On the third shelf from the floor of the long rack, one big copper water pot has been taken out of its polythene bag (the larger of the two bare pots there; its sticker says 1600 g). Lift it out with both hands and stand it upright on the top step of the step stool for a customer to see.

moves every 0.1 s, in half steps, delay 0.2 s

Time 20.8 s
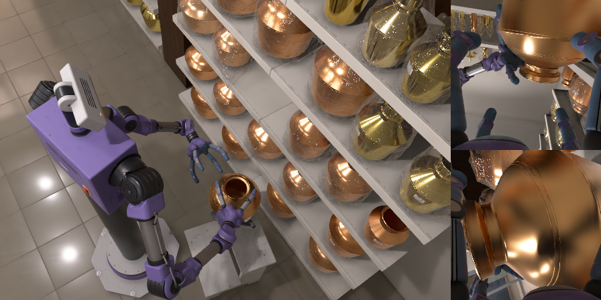C559 R539953449521546587424563486195t500381676i639500661m508640660r367507667 L509943489549511414548580537179t500600679i600500679m500401679r401500679

R488492439504498499500t500488491m493501500r499495499 L475486556
R486490433506498498500t500488491r499495498 L474482560
R487490431506496498500t500492494 L470482559
R491490436506496498500t500495496 L471482557
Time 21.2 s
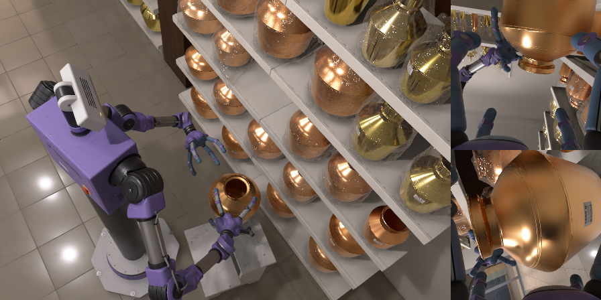C559 R537952438520544588424563485195t500371668i639500661m501640661r367503666 L505941500549511414548580537179t500600679i600500679m500401679r401500679

R492490446506498498500 L473484550
R493492458 L480484537
R494494466504498499500r500499500 L485488527
R497496478 L491494513
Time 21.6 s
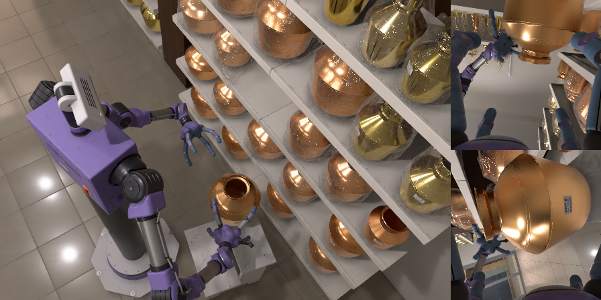C559 R534950425519541589425565486195t500365663i639500661m501641661r366501665 L499937511549511414548579538179t500600679i600500679m500401679r401500679

R499498490
Rt500499500 L498500501
hold
hold
